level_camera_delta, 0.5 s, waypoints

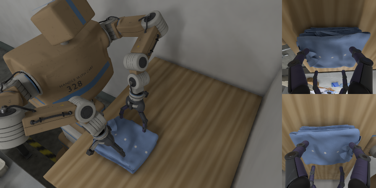R -141 837 462, 12 98 16, -81 1 58, 113, tips 0 -65 146, 0 65 146. L -53 837 581, -14 97 -20, 81 0 -58, 113, tips 0 65 146, 0 -64 147. Base. Camera 1744, -1 74 67, 100 2 0

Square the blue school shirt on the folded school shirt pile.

R490473486502500498513t500490500i500509500 L509473514498499500514t500510500i500491500
